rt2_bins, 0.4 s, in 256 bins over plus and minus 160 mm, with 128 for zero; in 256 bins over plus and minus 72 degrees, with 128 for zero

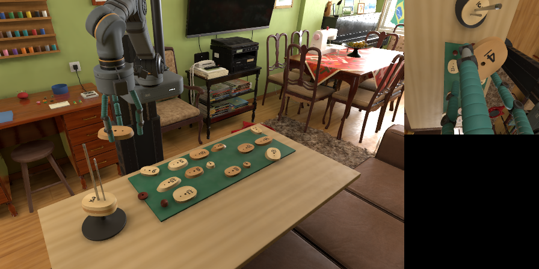R 516 -272 1149, -6 2 -100, -61 -79 2, 81. Base. Camera 1218 -491 1526, -70 51 -49, 59 81 -1

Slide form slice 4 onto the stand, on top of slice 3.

0 121 64 139 129 129 120 109 128 128 128
